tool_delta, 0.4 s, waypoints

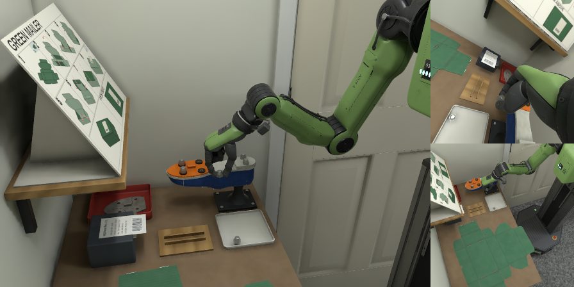R 11 533 856, 0 100 0, -100 0 4, 5, tips 15 33 124, 16 60 125, 7 45 62, -11 43 56. Base. Camera 1494, 0 46 89, 100 0 0

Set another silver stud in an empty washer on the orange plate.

R442545490500500529495t501512497i502489496m500500500r500500500 B500500500
